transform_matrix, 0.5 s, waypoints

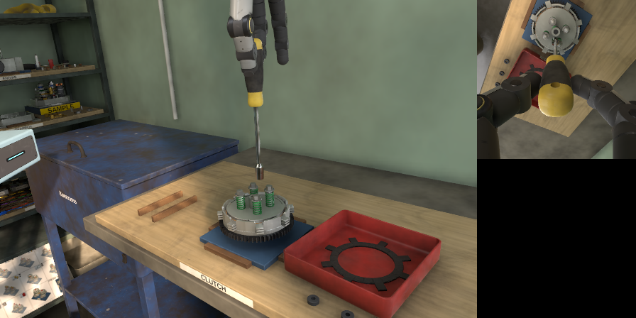R 711 1 333, 0 0 -100, 23 97 0, 26, tips 0 -27 176, 30 95 176, 0 23 178, -30 94 177. Camera 723 -590 371, -7 94 -32, 100 5 -7
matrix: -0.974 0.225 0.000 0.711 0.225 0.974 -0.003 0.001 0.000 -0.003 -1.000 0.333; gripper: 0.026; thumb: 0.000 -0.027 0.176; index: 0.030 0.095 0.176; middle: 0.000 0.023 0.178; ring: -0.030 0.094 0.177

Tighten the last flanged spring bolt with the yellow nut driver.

matrix: -0.838 -0.546 0.000 0.721 -0.546 0.838 -0.003 0.002 0.002 -0.002 -1.000 0.331; gripper: 0.010; thumb: 0.000 -0.013 0.170; middle: 0.000 0.001 0.168
